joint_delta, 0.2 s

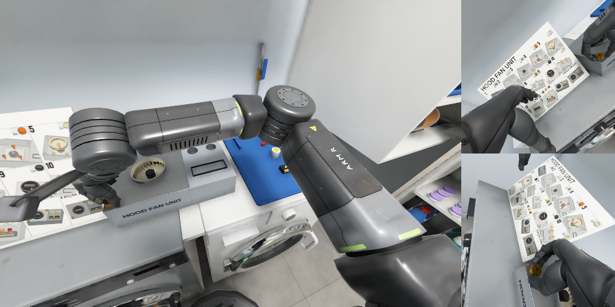R joints 109 5 -88 101 74 -67 53, 416 160 110, 0 -1 -100, 66 75 -1, 24, tips 16 27 124, 24 67 125, 6 67 125, -10 42 58, -22 41 52. L joints 125 100 -75 124 97 -92 20, 331 422 204, 0 0 -100, -100 9 0, 96, tips 15 12 123, 21 -106 124, 4 -106 125, -13 -107 122, -28 -104 102. Torso joints 204. Base. Head -20 35. Camera 142 -27 445, 69 -28 -67, -34 -94 5

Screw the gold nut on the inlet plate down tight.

R446523544440640558129501t500499500i500501500m500500500r500498504l500499504 L500500500500500500499500 B500500500
